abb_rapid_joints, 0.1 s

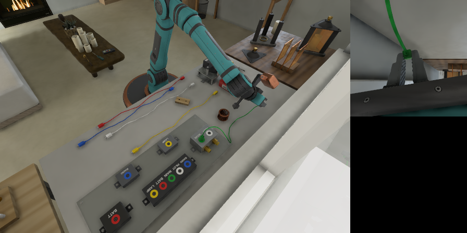R joints 11 15 99 54 55 -113, 867 -6 876, 46 59 -67, -88 38 -27, 13. Camera 953 -745 1533, -43 45 -78, 74 67 -1
MoveAbsJ [11.1,14.5,98.7,54.5,55.1,-112.5], vmax, fine, tool0;
g_MoveTo 12.8;

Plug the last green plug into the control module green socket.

MoveAbsJ [15.1,11.5,98.2,45.0,53.2,-118.1], vmax, fine, tool0;
g_MoveTo 0.0;
